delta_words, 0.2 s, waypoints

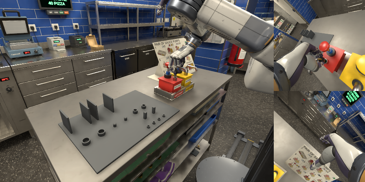R 188 -24 1040, 0 100 0, -83 0 56, 96, tips 15 -12 123, 21 106 124, 4 106 125, -13 107 122, -28 104 102. L 211 260 758, 0 100 -1, 98 0 21, 14, tips 15 -31 124, 23 -61 125, 6 -58 125, -10 -43 56, -22 -42 51. Base. Camera 421, 0 45 89, 100 0 0

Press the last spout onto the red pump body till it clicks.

R right 0 L right 1 down 5 away 1 tipnear 1 close 14t503481494i498513495m500507497r499500500l500500500 B500500500
